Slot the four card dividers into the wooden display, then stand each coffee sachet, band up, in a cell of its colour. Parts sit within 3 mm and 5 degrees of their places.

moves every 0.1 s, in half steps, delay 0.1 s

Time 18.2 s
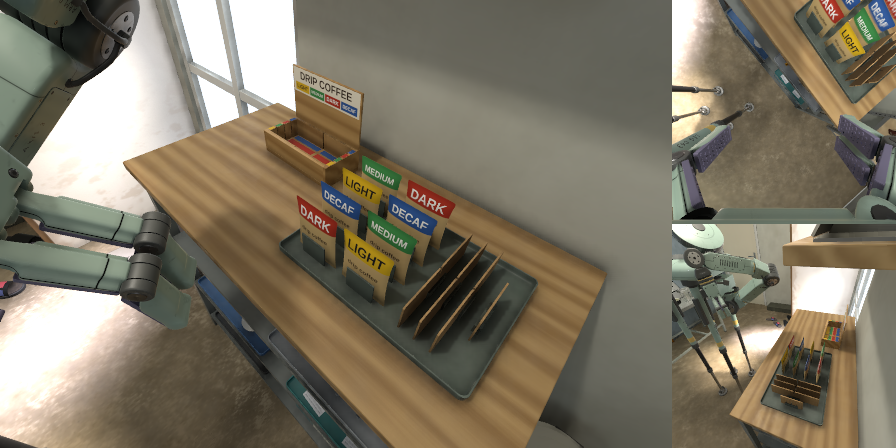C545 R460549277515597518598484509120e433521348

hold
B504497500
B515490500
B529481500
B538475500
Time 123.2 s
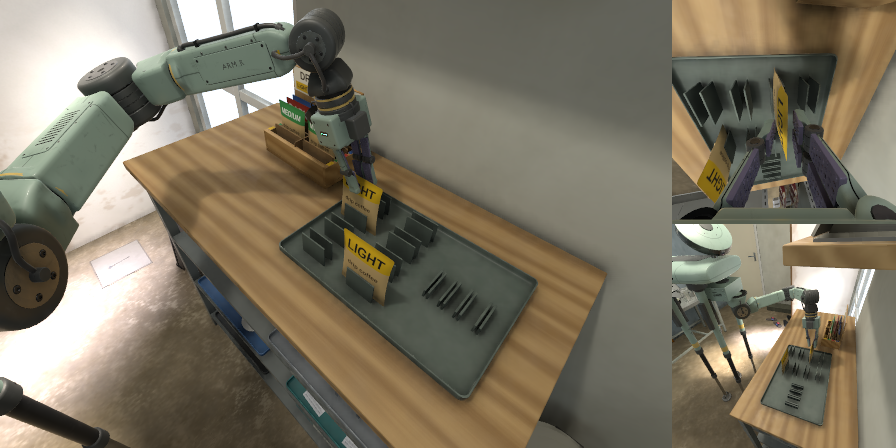C545 R513594373531595494568482571022e408562388

hold
hold
hold
hold
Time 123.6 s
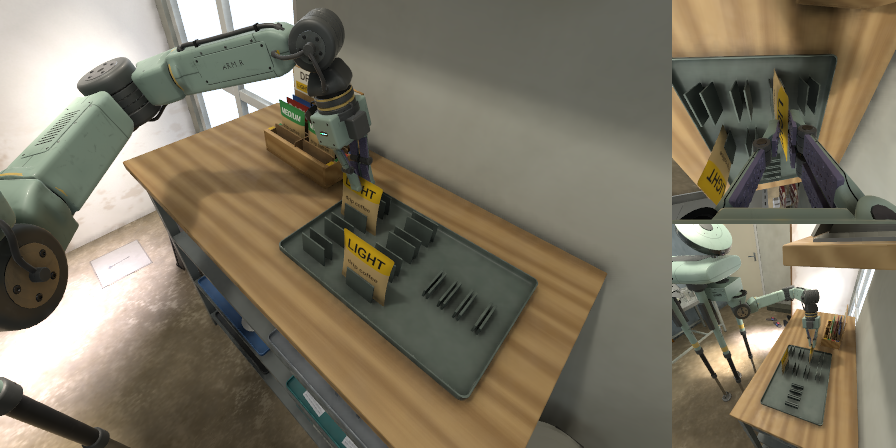C545 R512594374531595494568482571010e408562388

hold
R500500500500500500497
hold
hold
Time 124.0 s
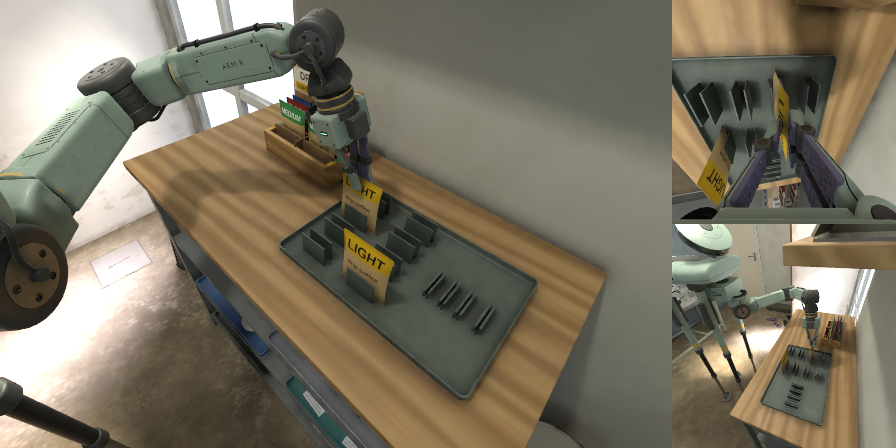C545 R513594374531595494568482571008e408562388

hold
hold
R500482500e504482498
R502462501e502472497
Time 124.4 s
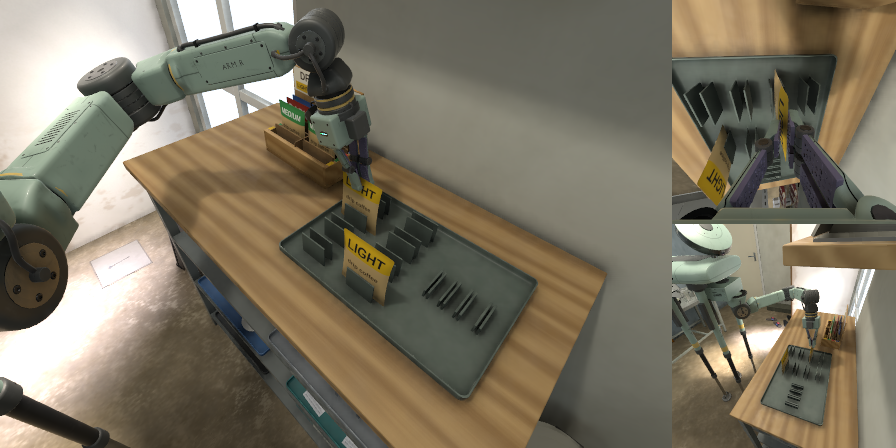C545 R512594374531595494568483571007e408562388

R500436500e510462495
R498418503e511458493
R485414519e503458492
R473424539e488466493
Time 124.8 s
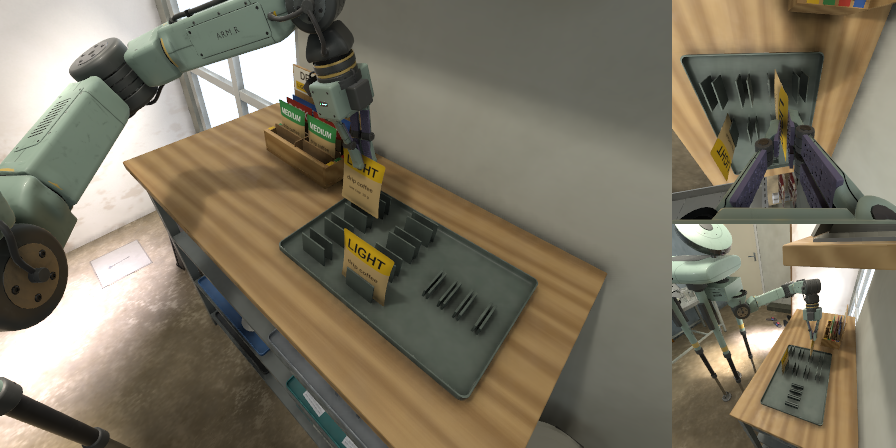C545 R512579374531595494568482571007e409555387

R457450560e472486496
R446476577e461500499
R441492581e455510500
R438498586499500502500e458512499
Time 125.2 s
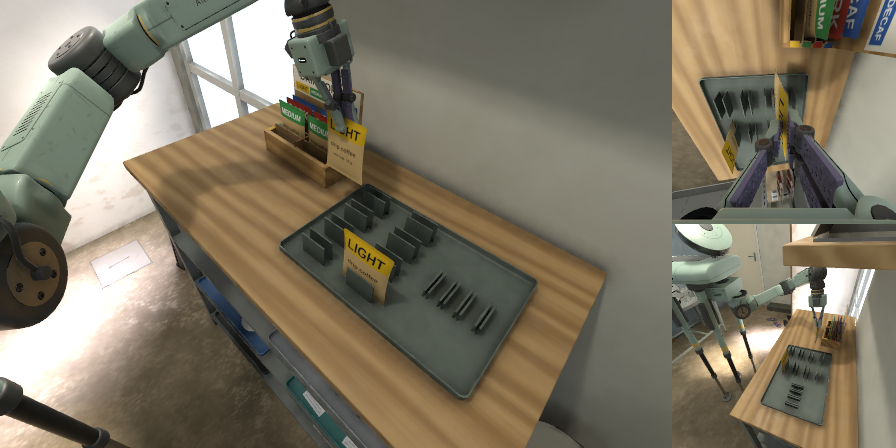C545 R503570388531595494568482571007e404551386

R439500585e463512498
R441500586e464510496
R439500585500502500500e469508497
R441500581e476504497
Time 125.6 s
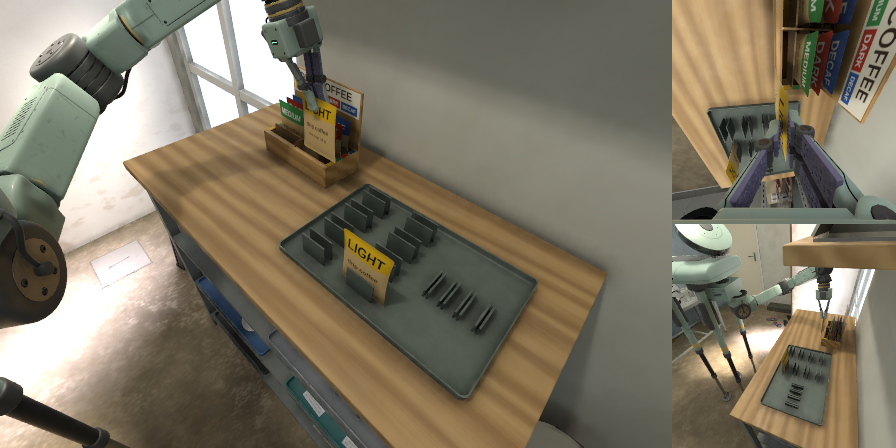C545 R490570406530595493568483571007e396554386

R441500586e479504496
R442500584e483486494
R441500581e484474492
R444502578502500501500e492480495
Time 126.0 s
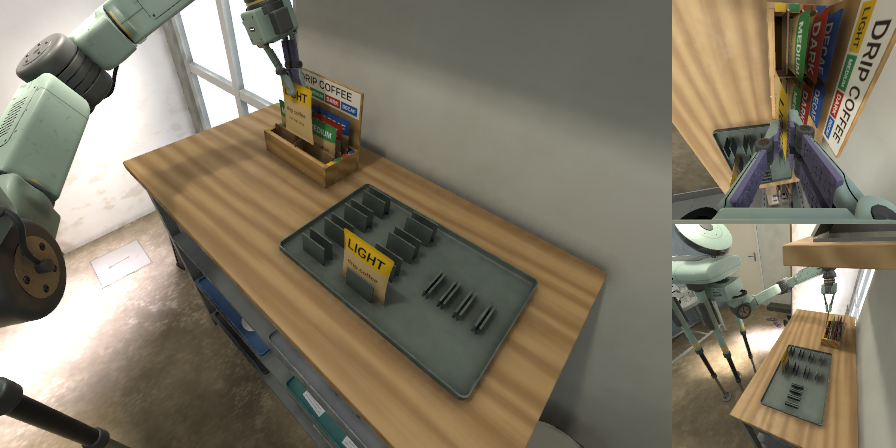C545 R477570424530595492569484570007e391553385

R458508563e501492498
R469518549
R482520531
R494518513
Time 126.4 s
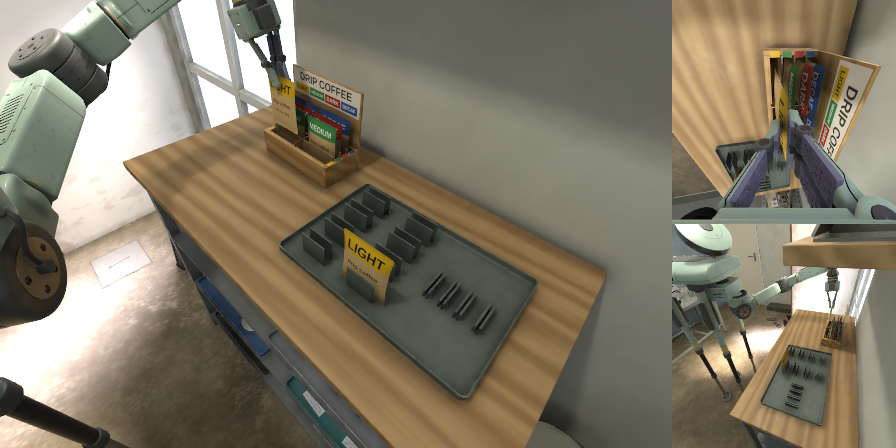C545 R468572437530595492569484570007e390551384

R501512503
R500504500
hold
hold
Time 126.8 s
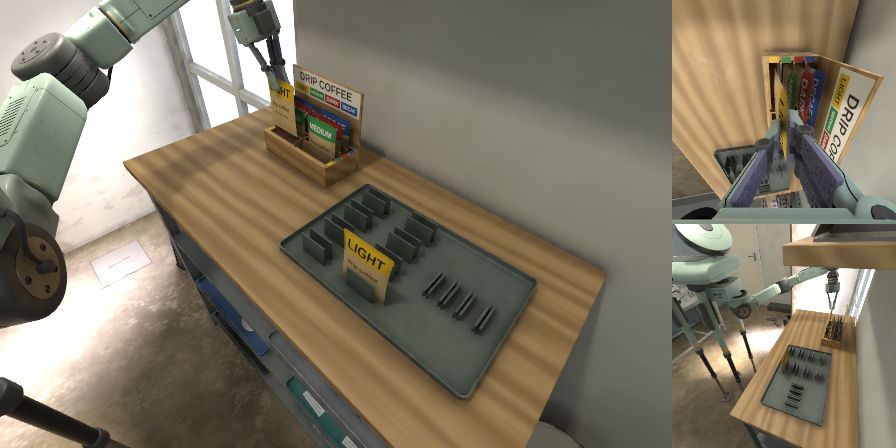C545 R468574438530595493569483570007e390553385

hold
R500518500501500498500
R500536500
R500550500502500497500
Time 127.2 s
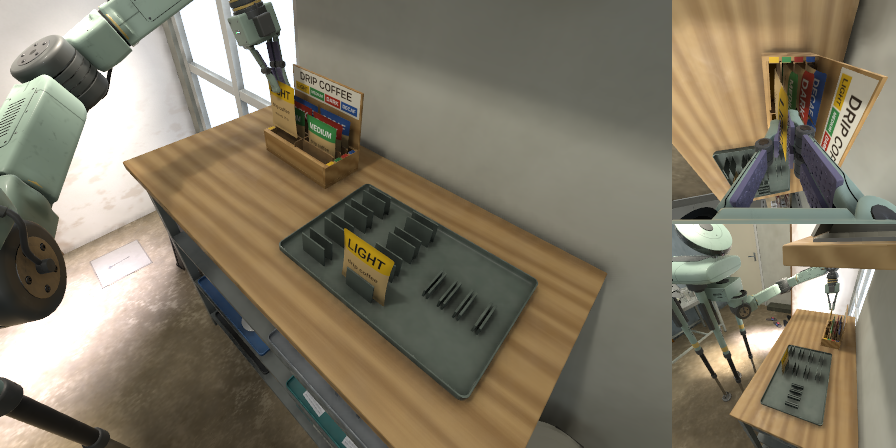C545 R468577438531595493569483570007e389554385

R502554501e478530501
R500554500
R500548500
R500536500
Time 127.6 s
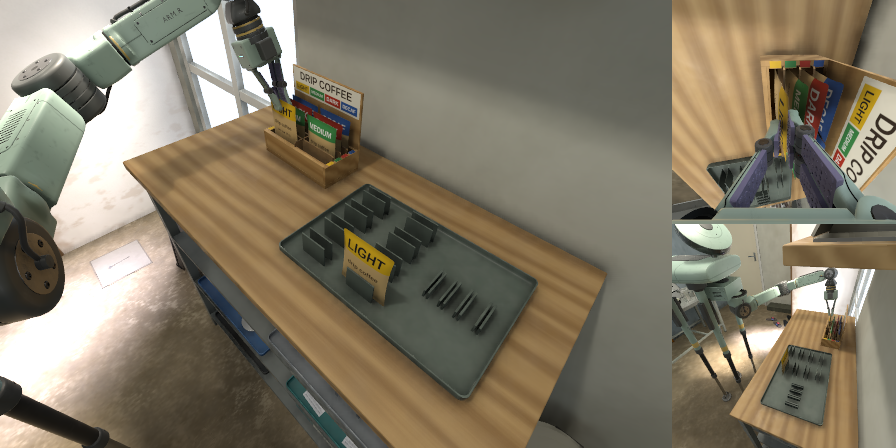C545 R468586438532595494569481570007e385560385

R500520500
R500508500
R500502500500500500506
R500502500
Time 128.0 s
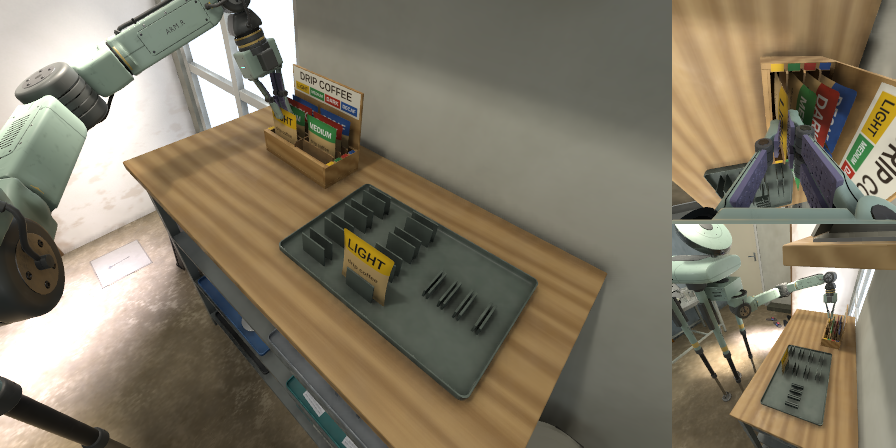C545 R468592438532595494569481570007e384564385

hold
hold
R500496500
R498482499
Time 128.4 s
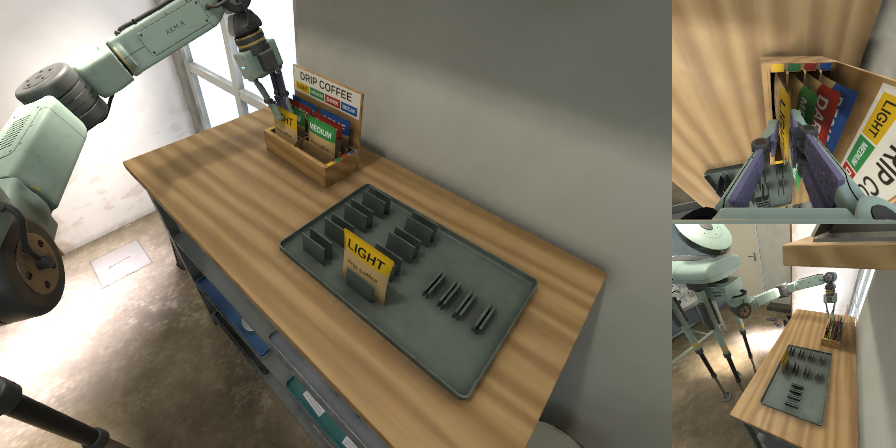C545 R468592438532595494569481570013e384564385

R496462495
R495436490e502462497
R497422482500500500509e504450493
R511438453
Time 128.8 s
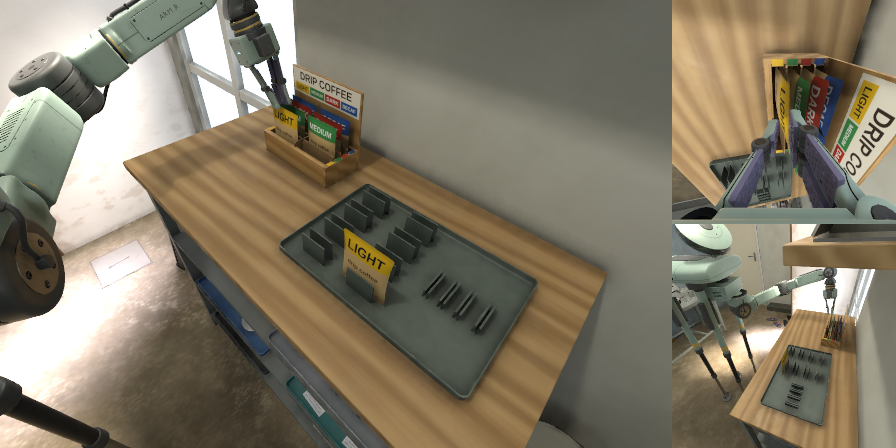C545 R467582436532595494569481570013e385560385

R528466423498500499500
R536490409
R538504403497500498500e485506498
R540510400e485508498
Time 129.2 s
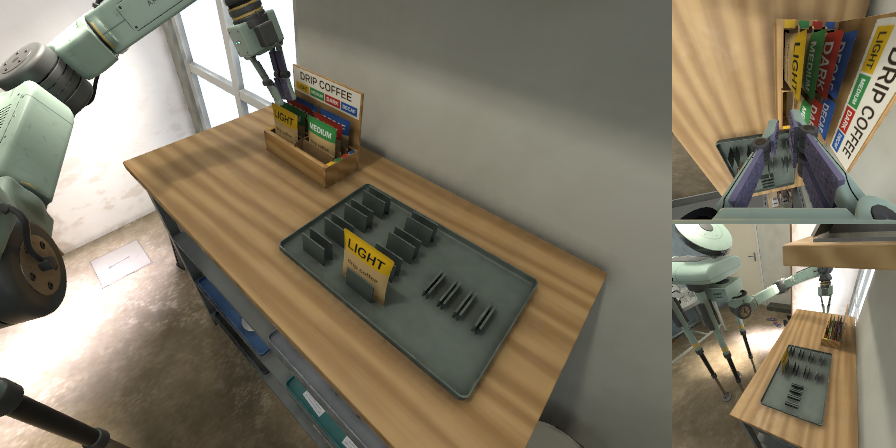C545 R473575420532594494569481570013e382556383

R540510402497502498500e497504501
R541510401495502497500e503506502
R539508404e508502503
R539508401495500497500e508500503
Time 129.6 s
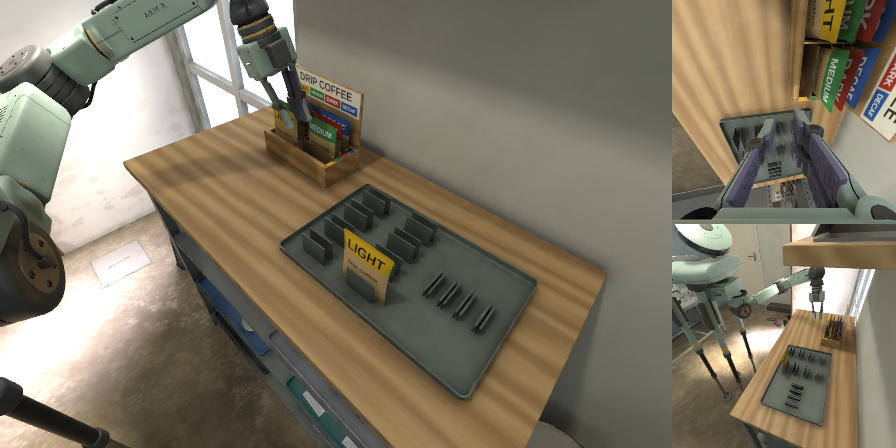C545 R481577399534594492569481570022e381557383

R541508401e516500505
R540508402497500498500e520496506
R541508401497500498500e529492507
R540508402497500498500e532488506
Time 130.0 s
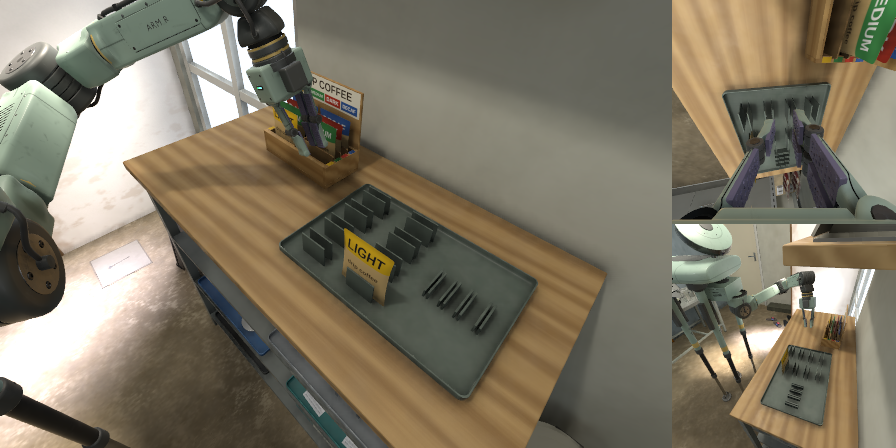C545 R490579378535593491568481571022e384556384

R540508402495502497500e536488506
R539508404e541486507
R539508401497500498500e548486507
R539508404497500498500e552482504
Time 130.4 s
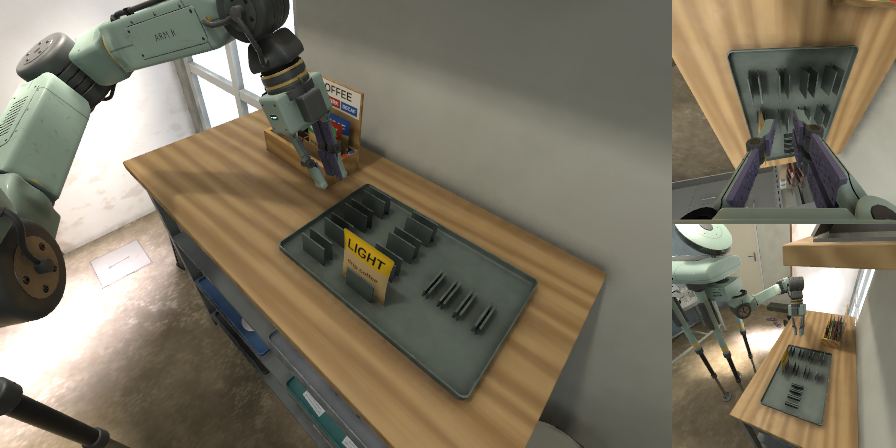C545 R498581357536592489568482571022e392553385

R538506410497500498500e554478501
R532504423497500498500e549482500
R525504438e543486499
R517504459e529490499
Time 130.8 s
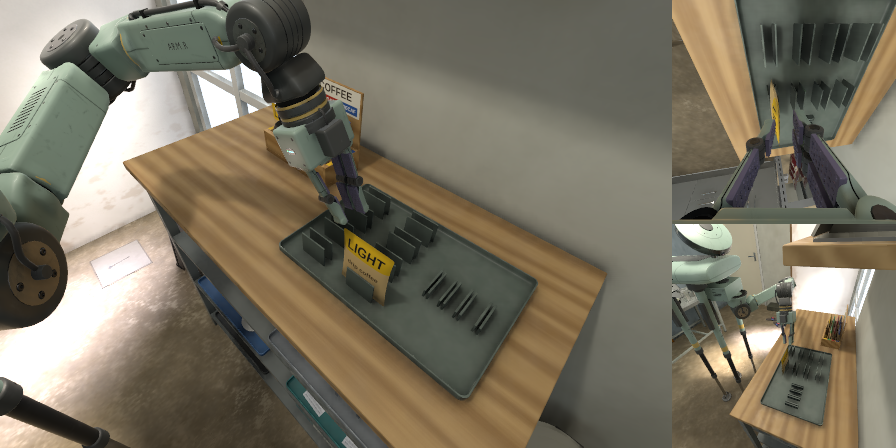C545 R505582341537592487568482571022e403549385

R510504473e517494499
R506500487498500499500e507498500
hold
hold
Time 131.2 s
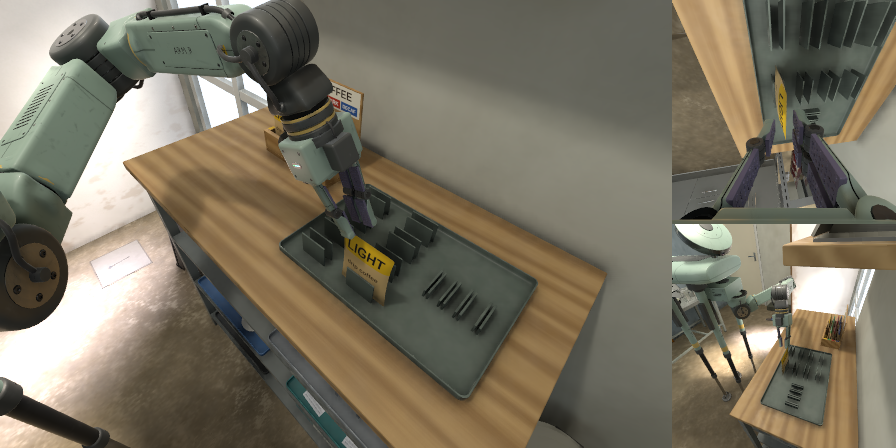C545 R508583334538592487568483571022e408547385

hold
hold
R506516499
R512532496
R518544495
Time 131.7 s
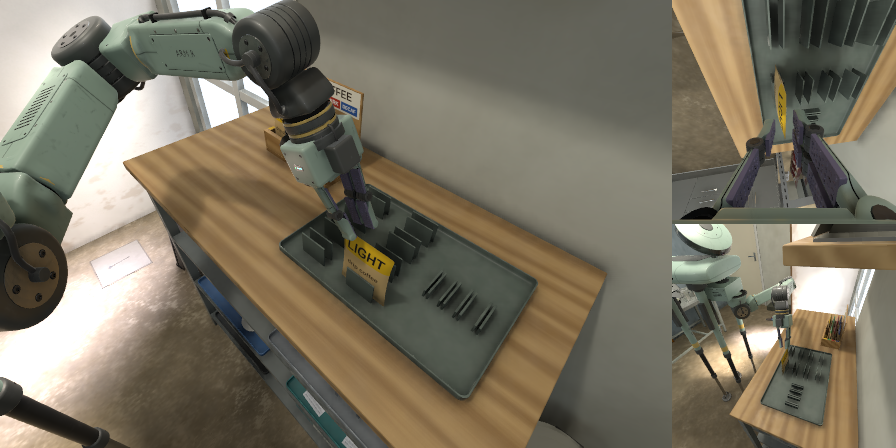C545 R509585334538592486568483571022e408547385

R518546495
R515536495e513508501
R510524495e509502501
R504510498e503498499
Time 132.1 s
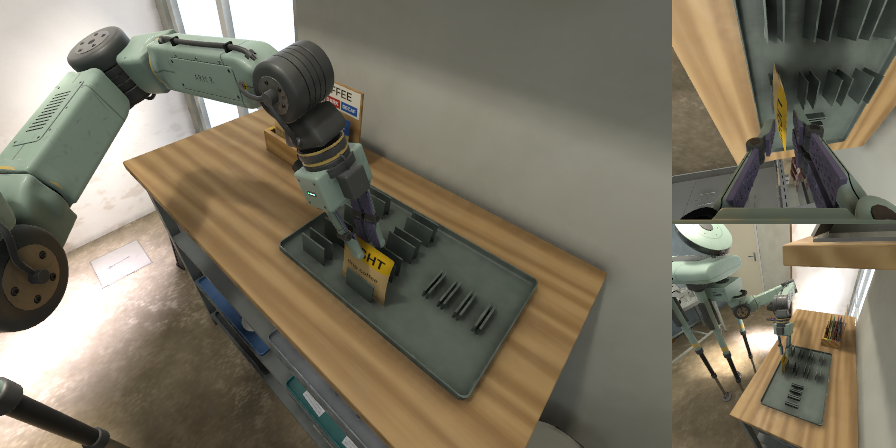C545 R512593333538592486568483571022e412551386

R501504498
hold
R500500500500500500487
hold
hold
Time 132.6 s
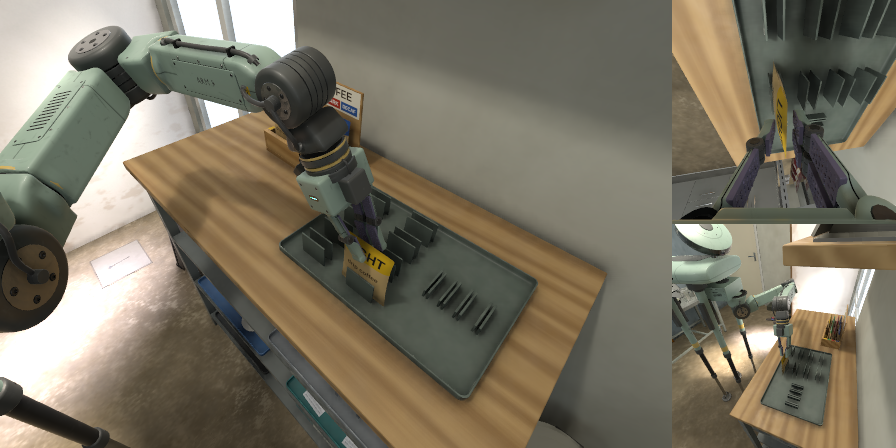C545 R513594332538592486568483571021e412550386

hold
hold
R500500500500500500497
hold
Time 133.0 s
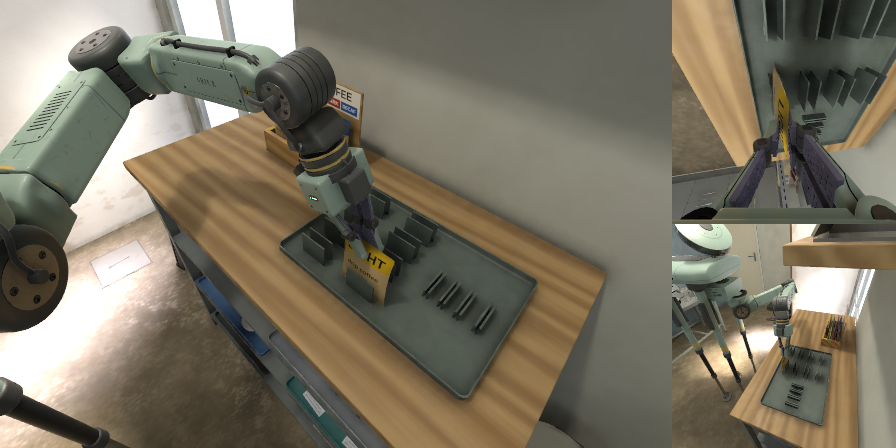C545 R512594332538592486568483571010e412550386

hold
hold
hold
R500482500
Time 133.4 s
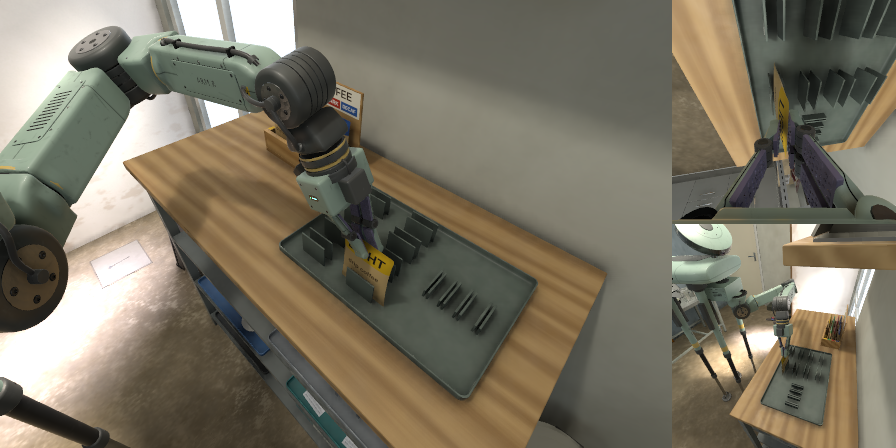C545 R512594332538592486568483571008e412550386

R500462500
R500436500
R500418504e502464489
R494416525e489468491
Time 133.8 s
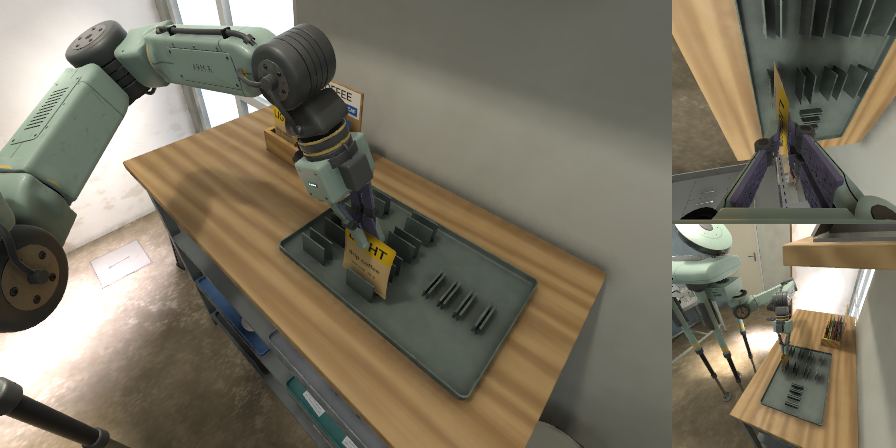C545 R512586332538592486568483571007e413548385

R486424548e477482495
R477450573e463506503
R472476589500502500500e454522506
R471494598e451530507
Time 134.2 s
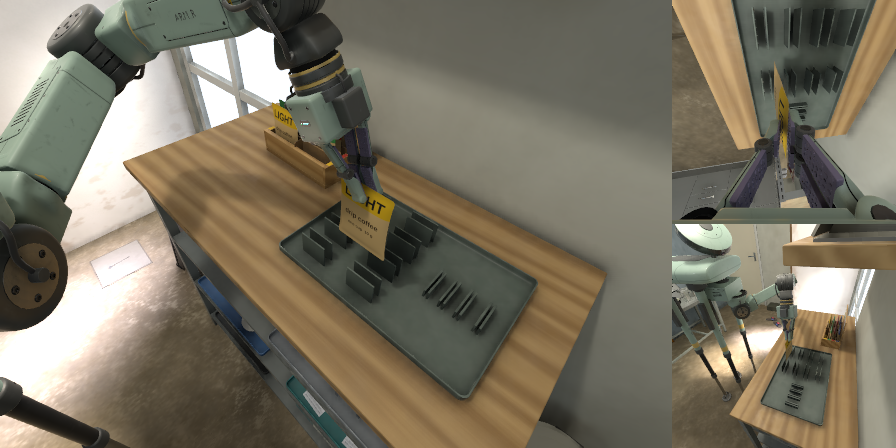C545 R510571342538592486568483571007e408544384

R469500601e455528504
R470500599e458524502
R470500599e464522501
R470500599e471520501
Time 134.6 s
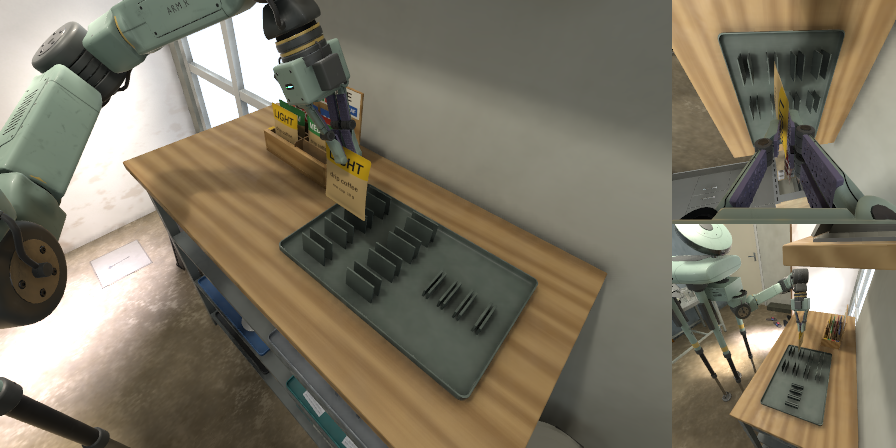C545 R503570363538591486569483571007e398550385

R470500599e477514499
R470500597e479512499
R468500598e484512499
R471500598500502500500e493508500
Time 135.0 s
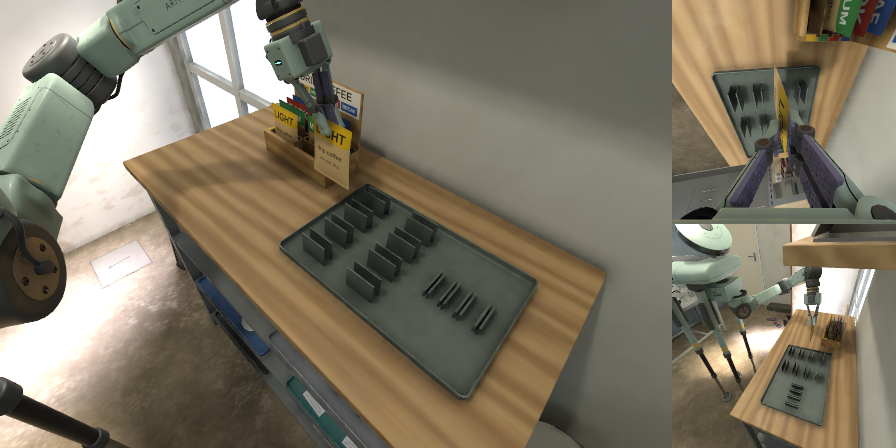C545 R496570384538591486569483571007e393554385

R471500598
R471500595
R474502590
R478510576e506500502
